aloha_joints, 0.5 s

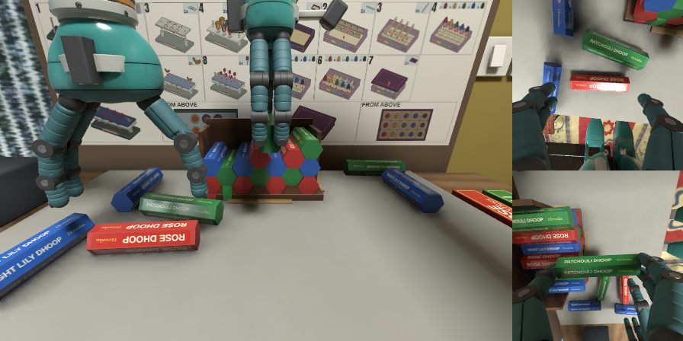R joints 138 40 -109 91 -59 68 67, 493 -15 148, 0 -1 -100, -100 0 0, 110, tips 0 -63 146, 12 63 147, -12 64 147. L joints 139 59 -120 121 -73 56 -10, 413 130 92, 0 0 -100, 7 -100 0, 120, tips 0 69 146, 12 -68 146, -12 -68 147. Torso joints 421. Base. Head 0 21. Camera 194 0 192, 94 0 -35, 0 -100 0
[2.418, 1.033, -2.090, 2.113, -1.272, 0.971, -0.175, 0.95, 0.000, 0.069, 0.146, 0.012, -0.068, 0.146, -0.012, -0.068, 0.147, 2.407, 0.696, -1.909, 1.589, -1.028, 1.182, 1.172, 0.87, 0.000, -0.063, 0.146, 0.012, 0.063, 0.147, -0.012, 0.064, 0.147, 0.421, 0.000, 0.000, 0.000, 0.001, 0.361]

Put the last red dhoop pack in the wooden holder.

[2.383, 1.001, -2.097, 2.107, -1.315, 0.938, -0.142, 0.94, 0.000, 0.068, 0.146, 0.012, -0.067, 0.147, -0.012, -0.067, 0.147, 2.311, 0.649, -1.899, 1.311, -1.028, 1.259, 0.971, 0.75, 0.000, -0.053, 0.148, 0.012, 0.055, 0.148, -0.012, 0.056, 0.149, 0.421, 0.000, 0.000, 0.000, 0.000, 0.358]
